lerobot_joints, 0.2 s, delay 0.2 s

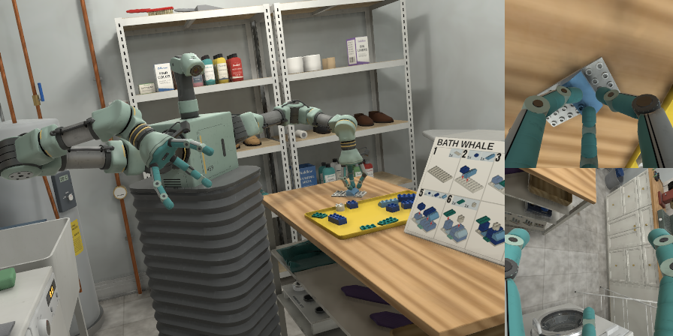R joints 72 117 -46 143 -109 66 -97, 339 -431 306, 78 1 -63, 29 -90 34, 142, tips 0 -82 147, 71 41 147, -71 41 147. L joints 108 78 -121 104 -117 88 -3, 409 481 42, 5 0 -100, 100 -5 5, 19, tips 0 18 147, 15 -9 147, -16 -9 147. Torso joints 363. Base. Camera 943 -1197 501, -50 85 -19, 87 48 -13
{"right_j1.pos": 71.9, "right_j2.pos": 117.0, "right_j3.pos": -45.8, "right_j4.pos": 142.8, "right_j5.pos": -109.0, "right_j6.pos": 65.7, "right_j7.pos": -96.7, "right_grip.pos": 100, "right_thumb_x.pos": 0.0, "right_thumb_y.pos": -81.8, "right_thumb_z.pos": 146.7, "right_index_x.pos": 70.7, "right_index_y.pos": 40.8, "right_index_z.pos": 146.7, "right_middle_x.pos": -70.7, "right_middle_y.pos": 40.8, "right_middle_z.pos": 146.7, "left_j1.pos": 107.7, "left_j2.pos": 78.5, "left_j3.pos": -120.5, "left_j4.pos": 104.5, "left_j5.pos": -116.6, "left_j6.pos": 87.8, "left_j7.pos": -3.3, "left_grip.pos": 14, "left_thumb_x.pos": 0.0, "left_thumb_y.pos": 18.2, "left_thumb_z.pos": 146.6, "left_index_x.pos": 14.5, "left_index_y.pos": -8.9, "left_index_z.pos": 147.3, "left_middle_x.pos": -15.5, "left_middle_y.pos": -8.7, "left_middle_z.pos": 147.5, "t1.pos": 363.4, "forward.pos": 0.0, "left.pos": 0.0, "turn_left.pos": 0.0}

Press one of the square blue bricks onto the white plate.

{"right_j1.pos": 71.9, "right_j2.pos": 117.1, "right_j3.pos": -45.8, "right_j4.pos": 142.8, "right_j5.pos": -109.0, "right_j6.pos": 65.7, "right_j7.pos": -96.7, "right_grip.pos": 100, "right_thumb_x.pos": 0.0, "right_thumb_y.pos": -81.8, "right_thumb_z.pos": 146.7, "right_index_x.pos": 70.7, "right_index_y.pos": 40.8, "right_index_z.pos": 146.8, "right_middle_x.pos": -70.7, "right_middle_y.pos": 40.8, "right_middle_z.pos": 146.8, "left_j1.pos": 109.5, "left_j2.pos": 79.4, "left_j3.pos": -119.7, "left_j4.pos": 105.4, "left_j5.pos": -117.3, "left_j6.pos": 90.7, "left_j7.pos": -4.5, "left_grip.pos": 16, "left_thumb_x.pos": 0.0, "left_thumb_y.pos": 18.2, "left_thumb_z.pos": 146.6, "left_index_x.pos": 16.6, "left_index_y.pos": -10.7, "left_index_z.pos": 147.6, "left_middle_x.pos": -16.6, "left_middle_y.pos": -9.3, "left_middle_z.pos": 146.7, "t1.pos": 363.7, "forward.pos": -0.1, "left.pos": 0.1, "turn_left.pos": 0.0}
